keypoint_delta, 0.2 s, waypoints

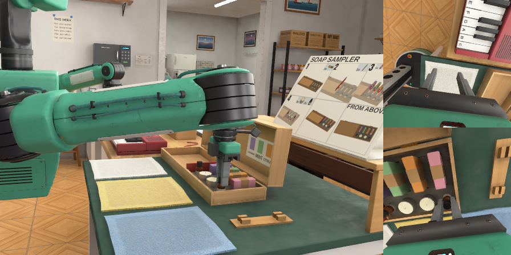R 104 317 937, 1 100 1, 35 0 -94, 18. L -304 235 1330, 0 100 0, 94 0 35, 51. Base. Camera 379, 1 17 98, 100 -5 0

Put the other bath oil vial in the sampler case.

R500502500501499497498500505 L500500500 B500500500
